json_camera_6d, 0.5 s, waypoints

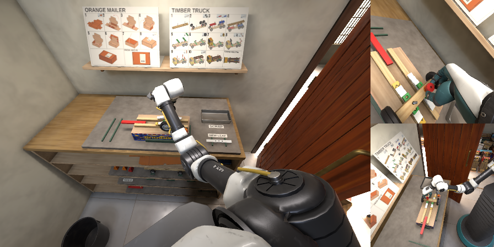R -96 -79 774, 1 69 72, -34 -68 66, 9, tips 16 30 124, 15 64 125, 7 44 66, -9 40 59, -21 40 54. Base. Head -33 46. Camera 689, 0 -69 -72
{"arm": {"position": [-0.096, -0.079, 0.774], "rotation": [-0.941, 0.246, -0.231, -0.337, -0.676, 0.655], "gripper": 0.009, "thumb": [0.016, 0.030, 0.124], "index": [0.015, 0.064, 0.125], "middle": [0.007, 0.044, 0.066], "ring": [-0.009, 0.040, 0.059], "little": [-0.021, 0.040, 0.054]}, "base": [0.000, 0.000, 0.000], "head": [-0.567, 0.800]}

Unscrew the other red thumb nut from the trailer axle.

{"arm": {"position": [-0.098, -0.080, 0.774], "rotation": [-0.127, 0.714, -0.689, -0.992, -0.091, 0.090], "gripper": 0.000, "thumb": [0.015, 0.034, 0.123], "index": [0.016, 0.060, 0.124], "middle": [0.007, 0.044, 0.064], "ring": [-0.010, 0.041, 0.057], "little": [-0.021, 0.041, 0.052]}, "base": [0.000, 0.000, 0.000], "head": [-0.566, 0.800]}
